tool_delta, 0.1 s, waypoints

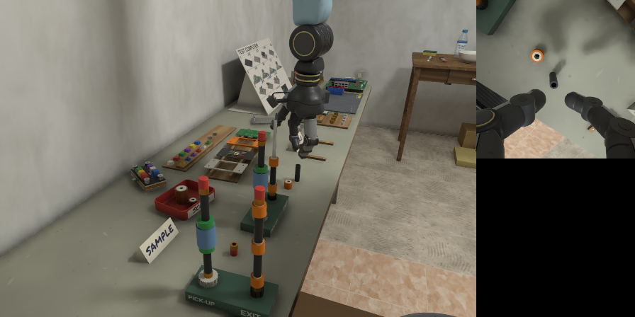R 166 392 886, -2 100 6, -26 -6 96, 23, tips 0 -24 175, 30 123 158, 0 22 178, -30 122 160. Camera 499, 0 43 90, 100 0 0

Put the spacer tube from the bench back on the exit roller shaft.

R500499513500500500501t500500500i500501499m500500500r500503497
